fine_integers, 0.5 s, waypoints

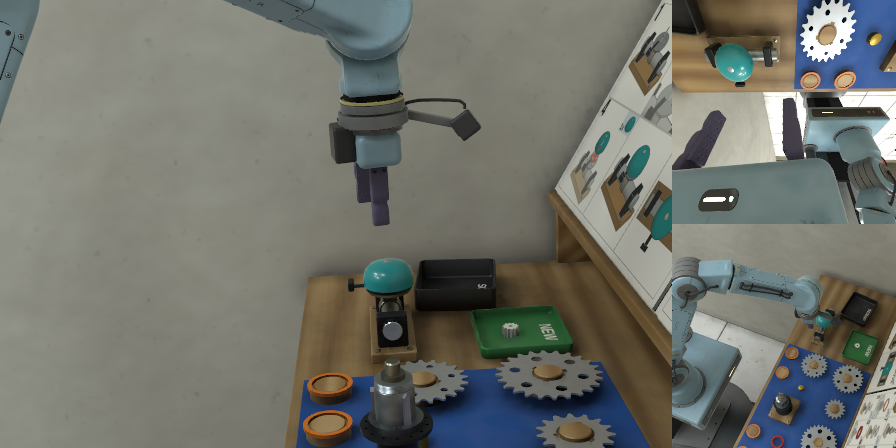R 459 298 175, 0 3 -100, 17 -98 -3, 72. Camera 440 -597 440, -3 96 -29, 100 0 -8
45923,29758,17531,-30978,-2679,-21,7199

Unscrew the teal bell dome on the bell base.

46194,31943,15969,-31437,349,31,7199
